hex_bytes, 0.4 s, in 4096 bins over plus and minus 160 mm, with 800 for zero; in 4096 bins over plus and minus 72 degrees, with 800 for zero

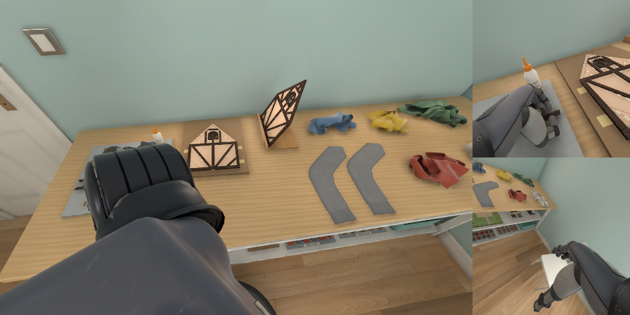R 505 245 -317, 0 100 0, 82 0 58, 96, tips 15 -12 123, 21 106 124, 4 106 125, -13 107 122, -28 104 102. L -313 641 528, 43 90 11, 15 5 -99, 5, tips 17 -32 107, 18 -62 108, 6 -44 74, -10 -40 66, -21 -39 59. Base. Head 55 50. Camera 653, 0 77 64, 100 0 0

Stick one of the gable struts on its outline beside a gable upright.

800800800800800800000800800800800800800800800800800800800800800800800805807800800800FFF8007C18008118387FE800800800800800800800800800800800800800800
